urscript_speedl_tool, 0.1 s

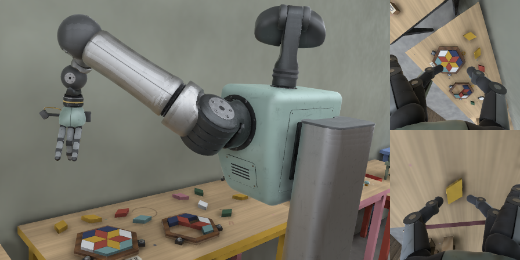R 271 592 1651, 0 100 0, -64 0 77, 47, tips 0 -33 145, 23 102 130, 0 31 147, -23 102 130. L -355 343 1143, 0 100 0, -15 0 99, 47, tips 0 34 145, 23 -103 129, 0 -31 147, -23 -103 129. Base. Camera 646, 2 20 98, 100 -10 0

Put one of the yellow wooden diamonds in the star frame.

speedl(in_tool([0.003, 0.001, 0.007, 0.00, 0.00, 0.00]), a=5) # right
rq_move(159) # right
set_thumb([0.000, 0.000, 0.000]) # right
set_index([0.000, 0.000, 0.000]) # right
set_middle([0.000, 0.000, 0.000]) # right
set_ring([0.000, 0.000, 0.000]) # right
speedl(in_tool([0.000, 0.000, 0.000, 0.00, 0.00, 0.00]), a=5) # left
rq_move(160) # left
set_thumb([0.000, 0.000, 0.000]) # left
set_index([0.000, 0.000, 0.000]) # left
set_middle([0.000, 0.000, 0.000]) # left
set_ring([0.000, 0.000, 0.000]) # left
set_base([0.000, 0.000, 0.00])
